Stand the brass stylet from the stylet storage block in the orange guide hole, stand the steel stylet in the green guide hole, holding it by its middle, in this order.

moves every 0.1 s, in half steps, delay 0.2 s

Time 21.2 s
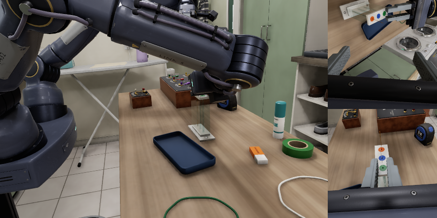C518 R523538400485541590599500517014e459482342 L515512430487569429499428430110e445477485

R508462436
R510452425500500500530
R510448425
R508450435500500500530 L497498501
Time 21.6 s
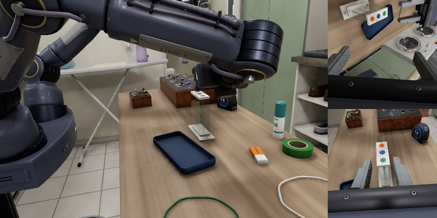C518 R524532390485541590599500516043e458483340 L515512430487569429499428430110e445477485

R505464455
R501478475
R499490491
R498496499
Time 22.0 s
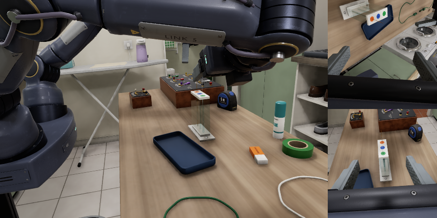C518 R527523378485541590599500516080e459485338 L515512430487569429499428430110e445477485

hold
hold
hold
hold
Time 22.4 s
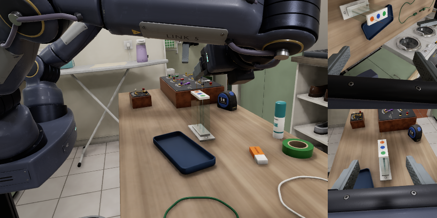C518 R527523377485541590599500516080e459486338 L515512430487569429499428430110e445477485

hold
hold
hold
hold
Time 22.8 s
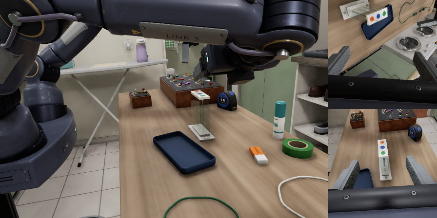C518 R527523377485541590599500516080e459486338 L515512430487569429499428430110e445477485

done
